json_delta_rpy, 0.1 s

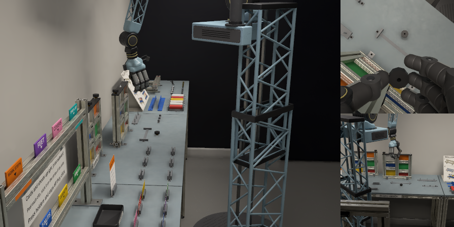R 575 235 1083, 3 -24 -97, -98 18 -7, 26, tips 0 -24 175, 30 19 177, 0 25 179, -30 18 177. Base. Camera -1246 1717 1621, 70 -66 -28, -69 -73 1

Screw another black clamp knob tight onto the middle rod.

{"arm": {"position": {"x": 12.5, "y": 13.4, "z": 14.1}, "rotation": {"roll": 2.4, "pitch": 1.6, "yaw": 6.4}, "grip": 0.07}}
